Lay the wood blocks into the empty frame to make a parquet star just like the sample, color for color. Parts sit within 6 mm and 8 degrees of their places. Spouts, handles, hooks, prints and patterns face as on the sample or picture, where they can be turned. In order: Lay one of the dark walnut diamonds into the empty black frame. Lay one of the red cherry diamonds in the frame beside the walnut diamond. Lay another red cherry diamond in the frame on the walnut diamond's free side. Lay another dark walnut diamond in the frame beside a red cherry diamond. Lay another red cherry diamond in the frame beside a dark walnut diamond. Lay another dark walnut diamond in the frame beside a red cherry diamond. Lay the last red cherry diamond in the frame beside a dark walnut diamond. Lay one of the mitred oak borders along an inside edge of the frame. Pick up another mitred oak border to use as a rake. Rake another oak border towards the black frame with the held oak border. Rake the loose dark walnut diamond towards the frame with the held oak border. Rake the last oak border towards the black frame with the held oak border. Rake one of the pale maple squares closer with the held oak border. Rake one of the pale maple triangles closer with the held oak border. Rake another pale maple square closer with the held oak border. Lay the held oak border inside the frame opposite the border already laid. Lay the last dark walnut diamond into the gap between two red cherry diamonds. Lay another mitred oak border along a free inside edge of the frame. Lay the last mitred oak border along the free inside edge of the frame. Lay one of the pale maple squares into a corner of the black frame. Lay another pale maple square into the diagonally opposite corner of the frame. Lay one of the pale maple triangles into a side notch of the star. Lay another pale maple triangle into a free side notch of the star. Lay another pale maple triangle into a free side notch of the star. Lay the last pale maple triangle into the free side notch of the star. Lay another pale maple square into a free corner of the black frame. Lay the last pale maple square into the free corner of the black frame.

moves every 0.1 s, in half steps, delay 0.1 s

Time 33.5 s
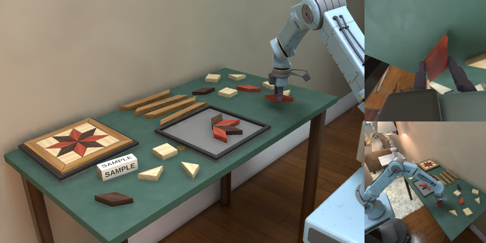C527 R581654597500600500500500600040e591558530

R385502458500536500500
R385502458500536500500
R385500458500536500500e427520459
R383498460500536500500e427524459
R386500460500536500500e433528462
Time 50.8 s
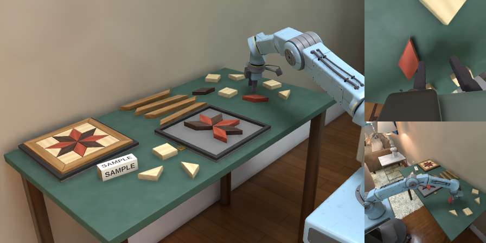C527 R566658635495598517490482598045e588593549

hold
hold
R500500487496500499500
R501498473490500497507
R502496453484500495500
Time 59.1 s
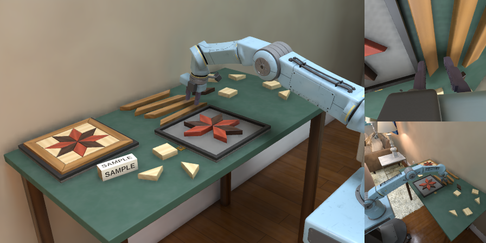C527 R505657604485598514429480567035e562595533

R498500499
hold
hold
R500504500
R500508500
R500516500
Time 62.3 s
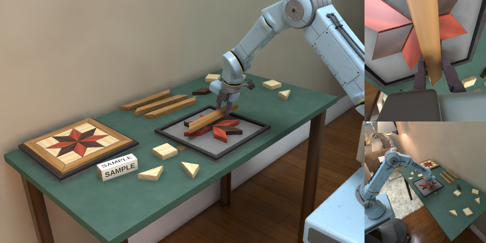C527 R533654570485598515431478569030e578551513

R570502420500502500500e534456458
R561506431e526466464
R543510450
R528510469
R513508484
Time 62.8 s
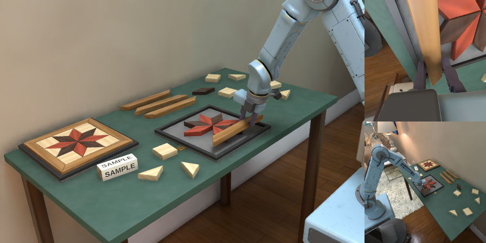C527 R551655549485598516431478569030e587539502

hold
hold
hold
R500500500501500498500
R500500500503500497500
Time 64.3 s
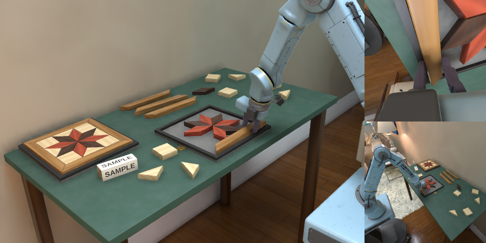C527 R552660548487598517431479569030e584541503

R500506500
hold
hold
R500500500500500500510
R500502500500500500505
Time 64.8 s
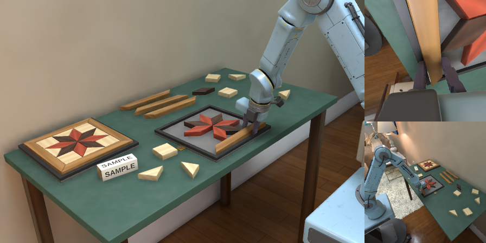C527 R552661548487598517431479569030e583542504

hold
R499496502
R496486502
R486476512503500503500
R471472526506500505500
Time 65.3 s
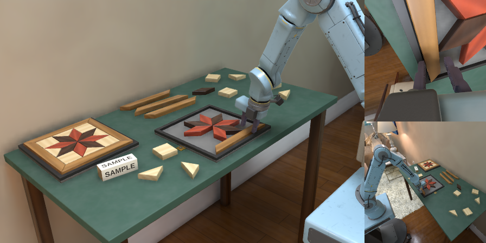C527 R550658549487597518431478569035e584541503

R450478547507500508500
R429488566510502510500
R416498579513502513500
R408500582513500516500
R408500585513500516500
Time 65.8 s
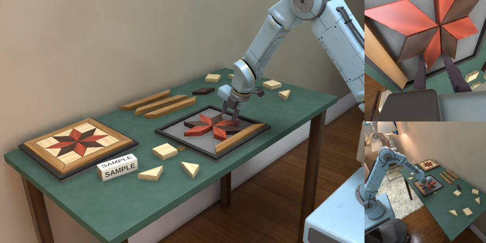C527 R531655567477593527434465567035e578548509

R407500584513502516500
R405500583515502517500e455560530
R407502584516502515500
R409502584514500514500
R407500587513500516500
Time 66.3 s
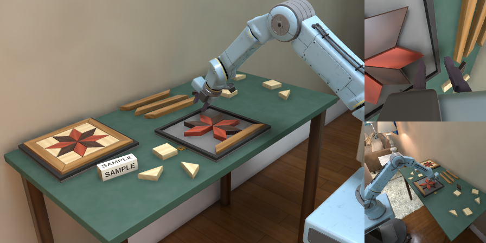C527 R506655590465585539441448562035e566566518

R412500583513502516500
R417500574513502516500
R425500568513500513500
R439500559511500512500
R450500549508502509500
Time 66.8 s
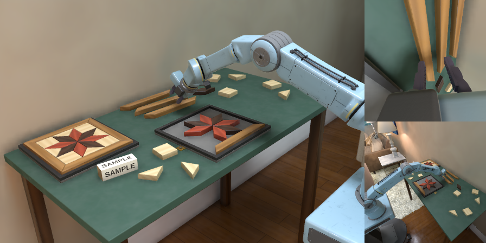C527 R486655609456577547448436556035e559585526

R458500543507502508500
R464506532505500507500
R477506522505500504500
R491502511503500503500
R497500503
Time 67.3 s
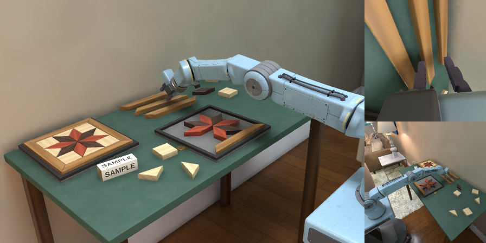C527 R477655617453572551451431554035e555609531

hold
hold
R500502500498500499500
R500504500495500496500
R500512500
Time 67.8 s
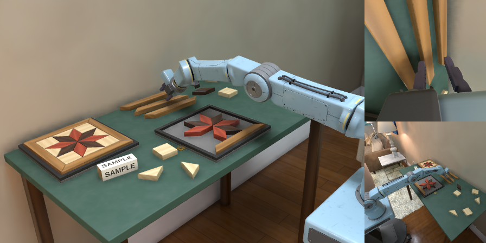C527 R477656617453573550451432554035e555613532

R501516498498500499500
R500516497
R498520499
R500518500
R502510501
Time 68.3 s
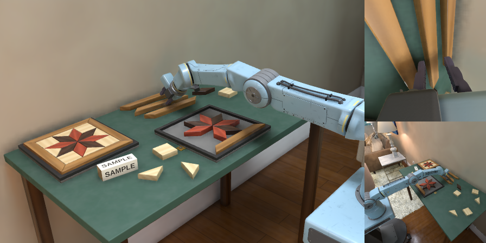C527 R477660617454574549451433555035e555615532

R507502495497500497500
R513502487494500495500
R519500479492500491500
R523502475490500490500
R526502474488500490500
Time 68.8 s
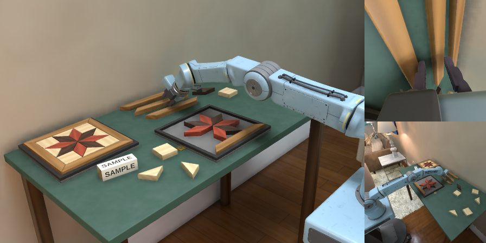C527 R480661614457578545447438558035e555609531

R527500473488500490500
R526500474489500488500
R524502476489500488500
R522502479490500490500
R517500483492500494500
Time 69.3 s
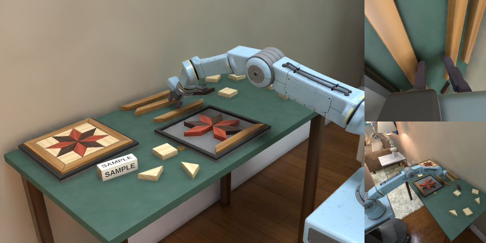C527 R487661607465586537442450564035e556598529

R508492491
R500486500
R497480503
R499482502
R499488502
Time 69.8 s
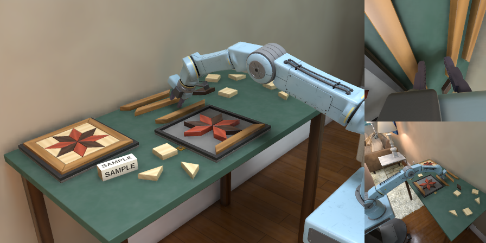C527 R488658606467588535441452565035e557595528

hold
hold
hold
R508498493495500493500
R517498485489500488500
R527498476481500482500
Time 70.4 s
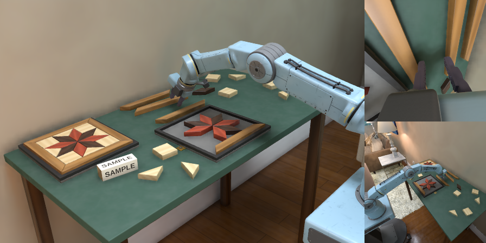C527 R489657605469589533440454566035e557595528

R535496469476500476500
R531496474479500478500
R521498481486500486500
R512502489492500491500
hold
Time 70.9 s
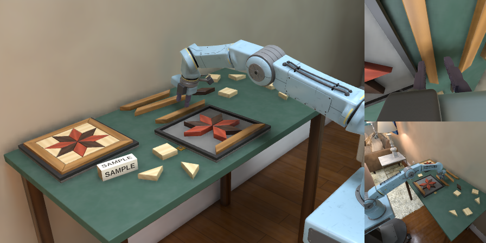C527 R496656599484597517435477572035e556597529

R500500500
hold
hold
R500504500
R500510500
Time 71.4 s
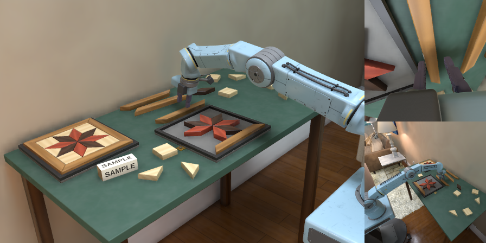C527 R496656598486598516434479572035e556598529

R500518500
R500524500
R500528500
R500526500
R502518501
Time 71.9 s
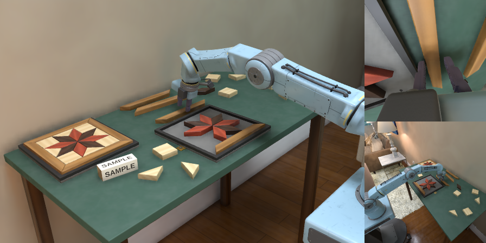C527 R496661598486598516434479572035e556600529

R500512500500500500487
hold
hold
hold
hold
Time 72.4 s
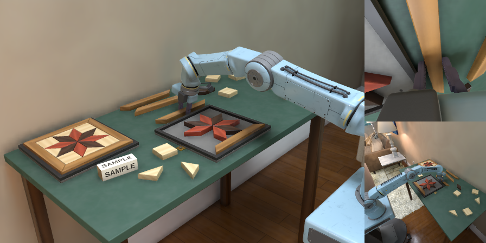C527 R496664599486598516434479572031e556601529

hold
R501498498
R501492498
R503482497
R511466483e502442478
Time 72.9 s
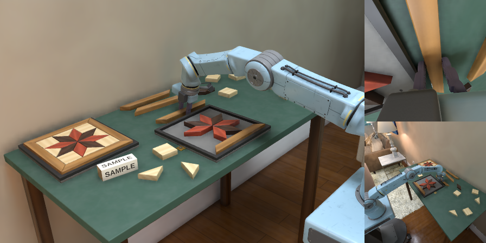C527 R497663598486598516434479572030e556599529

R520456465500498500500e505410465
R527460450e512398456
R535474441500498500500e516400454
R540482432e520406452
R546490421500498500500e525410450
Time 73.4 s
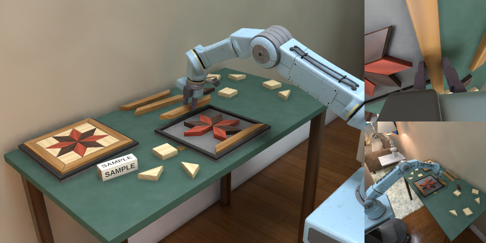C527 R504655586486598516433478571030e559573518

R551496415500496500500e526418449
R549496416
R546498427498498499500
R531500448
R521500468
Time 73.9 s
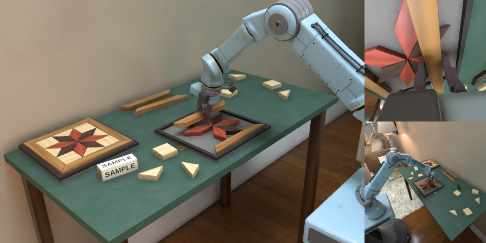C527 R515653567485598516432478570030e565557507

R507500485
R502500494
R500500500
hold
hold
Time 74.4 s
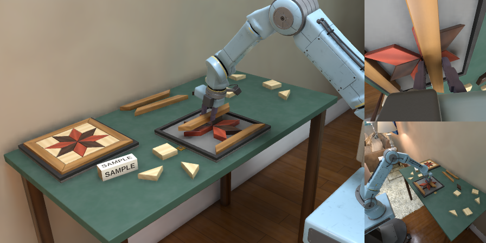C527 R518653562485598515432479570030e567554505

R500506500
R500512500
R502516501
R502516501
R500514500
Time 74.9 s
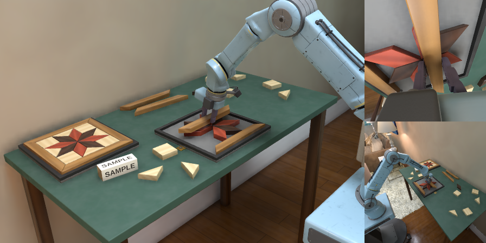C527 R518657563485598515432479570030e566556506

R500510500
R500504500
hold
hold
R500500500498500499510
R500500500498500499505
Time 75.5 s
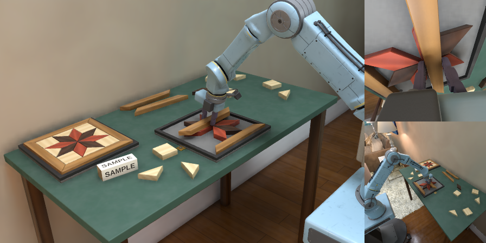C527 R518658563486598515432479570030e565556506

R500500500500500500500
hold
hold
hold
R500496500
R501486498
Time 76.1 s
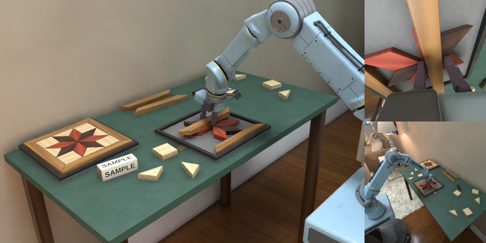C527 R518658563486598515432479570036e565556506

R500474497501500498500
R498464496503500497500
R493466492508500486500
R490478487516502474500
R478492477526504462505
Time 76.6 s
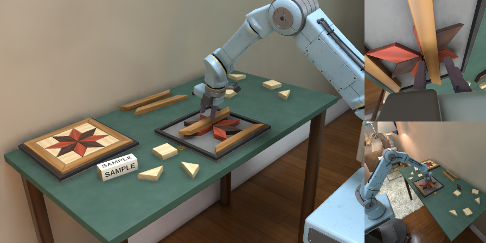C527 R518651562490598518431480570036e565554501

R471498472534506448500e406554409
R467498468539508442500
R468498469542508441500
R468496469542506441500
R468498469538506446500
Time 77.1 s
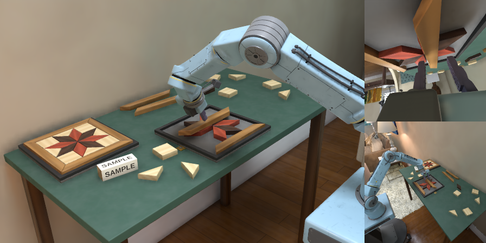C527 R510649553539578548429493570041e538575475

R478500477528504459500
R486500486520502472500
R493500492511502483500
hold
R498502499501500498500
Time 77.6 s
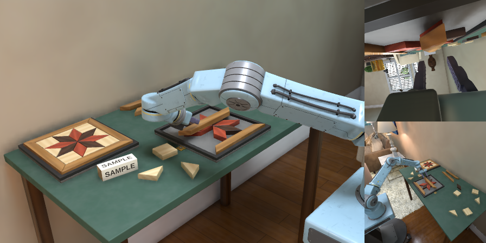C527 R505649549560553559430500571041e530590469

R500500500
hold
R502502501
R500506500
R500514500
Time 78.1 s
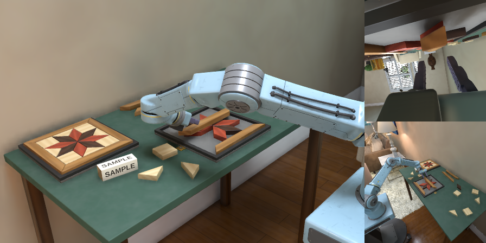C527 R505649549560553560430499571041e530590468

R500522500
R502528501
R500528500
R500524500
R500516500
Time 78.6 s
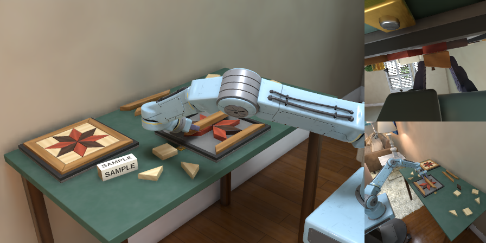C527 R505656549560553560430499571041e529594469

R500508500
R500504500
hold
hold
R500498500500500500480
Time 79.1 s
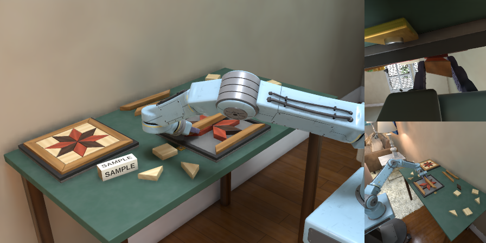C527 R505657549560553560430499571041e529595469

hold
R500500500
hold
hold
hold
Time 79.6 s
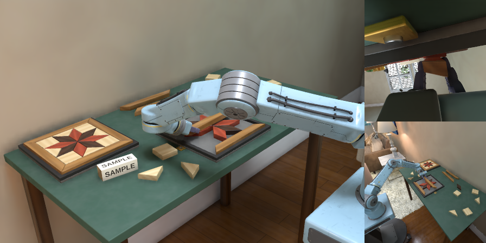C527 R505657549560553560430499571029e529594469

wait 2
R500492500
R500482500499502502500
R498470496497506507500
R498462490492512514500
R494448488488518521500
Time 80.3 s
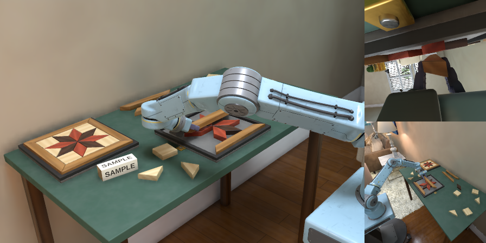C527 R505654548560556558431499573029e530592470

R490440487486520527500
R484434485486522530500
R480432486487522528500
R476436491489522530500
R472440493489522532500e519472521
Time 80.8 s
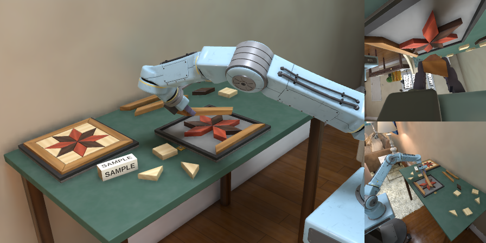C527 R501636544551578537449493586029e538576477

R465446495492522535500
R462450500494524533500
R461454504496524533500
R457456509498522534500
R454458512500522536500
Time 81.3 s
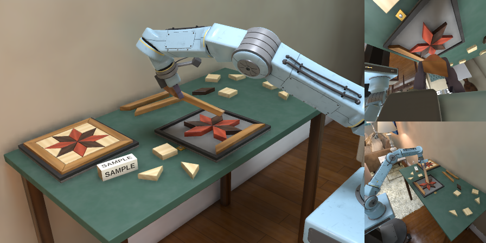C527 R491622544529593523473485595029e541572485

R454462519501522534500
R453466526504522534500
R452470531504524534500
R457472535506524533500
R459476539509522533500
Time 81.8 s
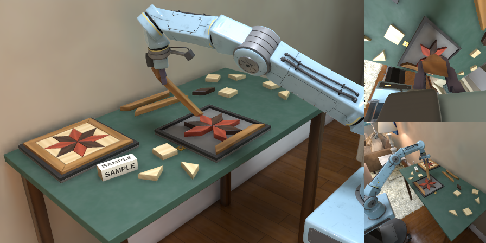C527 R479612550504598521497479598029e543575493

R460486543511522534500
R463498550512524533500
R466504555515524533500
R466508558516522531500
R469510560517522529500
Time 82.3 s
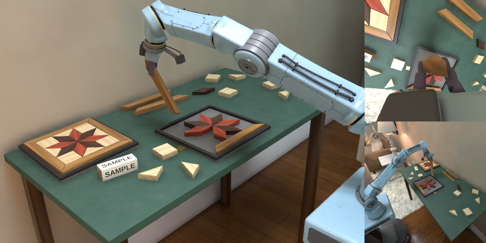C527 R468609562480592533526473593029e544578498

R474512564519522528500
R479510565520522526500
R484506567521522525500
R489506568524522524500
R493504569524522524500
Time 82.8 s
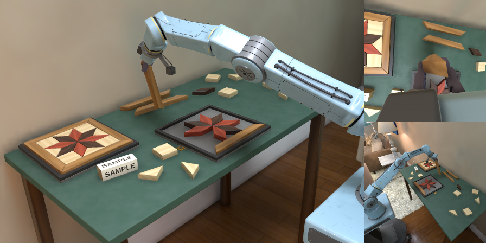C527 R462612579466578553552469580029e543584502

R499510568525522523500
R502518568525522520500
R503518557523518516500
R506512543518514512500
R506506528514510508500
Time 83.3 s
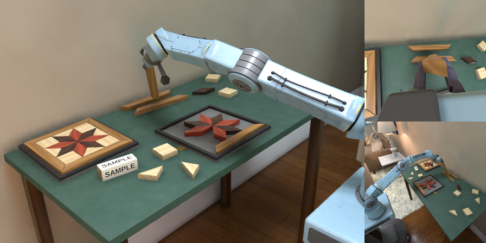C527 R462615598465555576573466559029e540594506

R505504517509506505500
hold
hold
hold
R497506503498500499500
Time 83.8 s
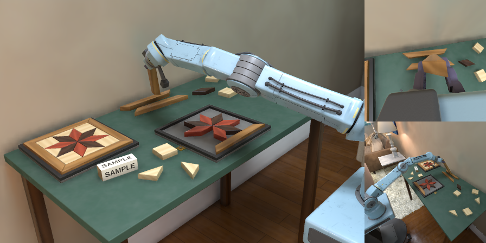C527 R462616601466550580577465554029e540595505

R496510505496500499500
R496516505496498499500
R497514500498498499500
R497518500
R499522502
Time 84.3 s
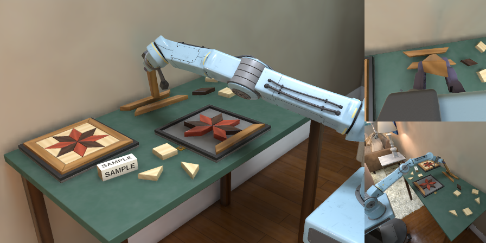C527 R462619602466552578576466556029e541599509

R500518500
R501508498500500500500
R503500493498500499500
R507498488495500496500
R508496481495500493500
